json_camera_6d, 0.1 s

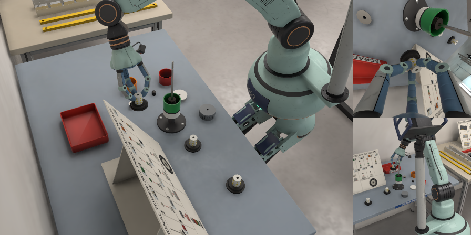R -123 -72 1112, 25 90 37, 47 22 -85, 15, tips 0 -9 145, 17 10 146, -17 9 146. Base. Camera 1712, 2 -67 -74
{"arm": {"position": [-0.123, -0.072, 1.112], "rotation": [0.843, -0.391, 0.370, 0.474, 0.215, -0.854], "gripper": 0.015, "thumb": [0.000, -0.009, 0.145], "index": [0.017, 0.010, 0.146], "middle": [-0.017, 0.009, 0.146]}, "base": [0.000, 0.000, 0.000]}

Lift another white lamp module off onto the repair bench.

{"arm": {"position": [-0.133, -0.035, 1.149], "rotation": [0.846, -0.385, 0.369, 0.471, 0.216, -0.855], "gripper": 0.001, "thumb": [0.000, -0.004, 0.143], "index": [0.004, 0.005, 0.140], "middle": [-0.004, 0.005, 0.140]}, "base": [0.000, 0.000, 0.000]}
